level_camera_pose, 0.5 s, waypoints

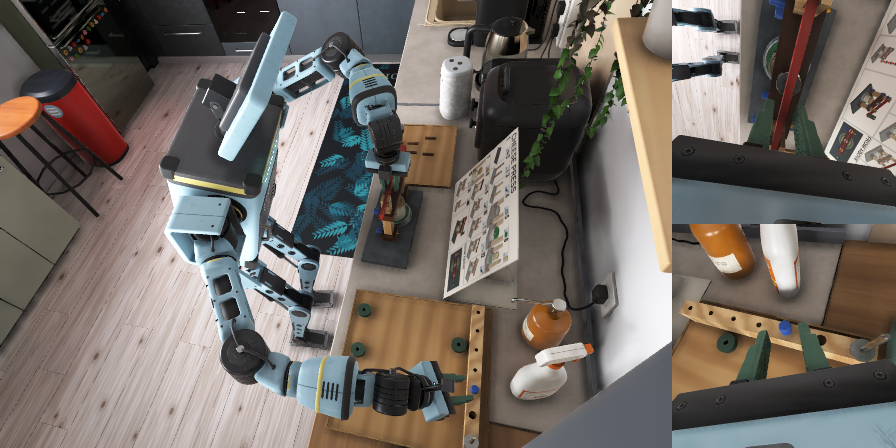R 114 1017 235, 74 65 16, 22 -2 -97, 34. L -3 924 770, 0 100 2, 96 1 -29, 24. Base. Camera 2028, -14 81 57, 99 17 0
R529754309574565516522498403034 L499731442500600502596501471024 B500500500

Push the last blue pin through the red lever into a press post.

R536762311574565517523499403034
